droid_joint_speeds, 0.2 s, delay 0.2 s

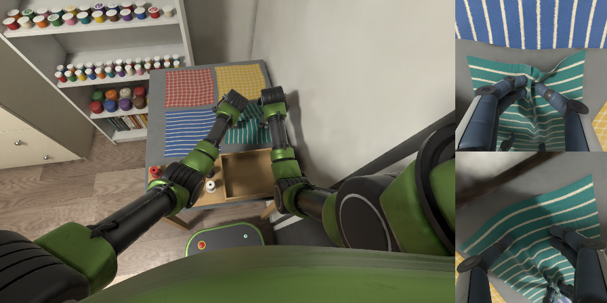R joints 5 13 89 -12 -65 -161, 606 -284 19, -2 1 -100, -93 38 2, 60, tips 0 -39 145, 12 38 147, -12 38 147. L joints -36 34 57 -22 -58 -143, 618 -132 16, -1 0 -100, 99 -10 -1, 11, tips 0 15 144, 12 -14 145, -12 -14 145. Torso joints 603. Base. Camera 95 -13 808, 43 -8 -90, -18 -98 0

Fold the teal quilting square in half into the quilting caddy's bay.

[0.00, -0.01, -0.05, 0.00, 0.05, 0.01, 0.52, 0.000, 0.000, 0.000, 0.000, 0.000, 0.000, 0.000, 0.000, 0.000, 0.00, 0.00, 0.00, 0.00, 0.00, 0.00, 0.88, 0.000, 0.000, 0.000, 0.000, 0.000, 0.000, 0.000, 0.000, 0.000, 0.000, 0.000, 0.000, 0.00]
